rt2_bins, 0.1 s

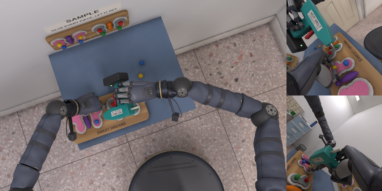R 497 196 944, 17 71 -68, -16 70 70, 22, tips 15 27 125, 21 64 125, 4 63 125, -12 61 122, -28 60 108. L 480 313 802, 0 0 -100, -21 98 0, 3, tips 18 -34 106, 18 -58 108, 7 -45 63, -10 -42 56, -22 -41 51. Base. Camera 318 136 2164, 14 -2 -99, -13 -99 0

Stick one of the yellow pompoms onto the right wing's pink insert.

0 128 128 128 128 128 128 237 128 128 128 128 128 128 128 128 128 128 128 128 128 128 128 128 128 128 128 128 128 235 128 129 129 127 126 128 128 128 128 128 128 128 128 128 128 128 128 128
